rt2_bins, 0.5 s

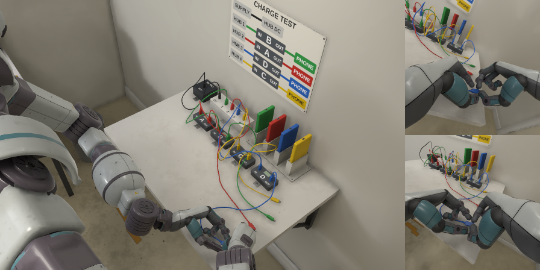R 446 -327 841, -8 34 -94, 97 23 0, 0, tips 24 43 134, 27 70 135, 9 56 79. L 437 -300 845, 25 -84 -48, -95 -31 5, 11, tips 22 -36 153, 23 -80 155, 9 -54 93. Base. Camera 73 -696 1882, 41 55 -73, 80 -60 0

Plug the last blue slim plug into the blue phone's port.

0 128 128 128 128 128 128 255 128 128 128 128 128 128 128 128 128 128 128 128 128 128 124 254 128 121 128 129 136 128 128 128 128 128 128 128
